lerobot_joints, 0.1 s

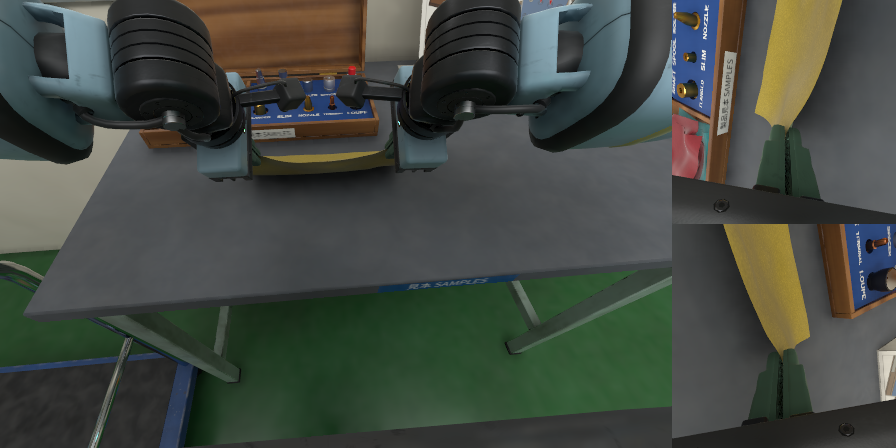R joints 137 36 -93 114 -113 80 -9, 575 -117 78, 54 5 -84, 84 0 55, 2. L joints 143 32 -101 112 -109 75 -7, 575 98 76, 53 -5 -85, -85 1 -53, 2. Torso joints 263. Base. Head -4 53. Camera 231 -5 354, 60 -4 -80, -7 -100 0
{"right_j1.pos": 136.9, "right_j2.pos": 35.6, "right_j3.pos": -93.4, "right_j4.pos": 114.4, "right_j5.pos": -112.7, "right_j6.pos": 80.3, "right_j7.pos": -9.2, "right_grip.pos": 2, "left_j1.pos": 143.2, "left_j2.pos": 31.8, "left_j3.pos": -101.1, "left_j4.pos": 112.4, "left_j5.pos": -108.9, "left_j6.pos": 74.9, "left_j7.pos": -6.7, "left_grip.pos": 2, "t1.pos": 262.7, "forward.pos": 0.0, "left.pos": 0.0, "turn_left.pos": 0.0, "pan.pos": -4.0, "tilt.pos": 53.1}

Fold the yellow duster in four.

{"right_j1.pos": 135.8, "right_j2.pos": 36.1, "right_j3.pos": -94.1, "right_j4.pos": 117.4, "right_j5.pos": -114.7, "right_j6.pos": 80.6, "right_j7.pos": -6.6, "right_grip.pos": 0, "left_j1.pos": 142.4, "left_j2.pos": 32.5, "left_j3.pos": -101.8, "left_j4.pos": 115.7, "left_j5.pos": -111.4, "left_j6.pos": 75.0, "left_j7.pos": -3.7, "left_grip.pos": 0, "t1.pos": 262.7, "forward.pos": -0.1, "left.pos": 0.0, "turn_left.pos": 0.0, "pan.pos": -4.0, "tilt.pos": 53.1}
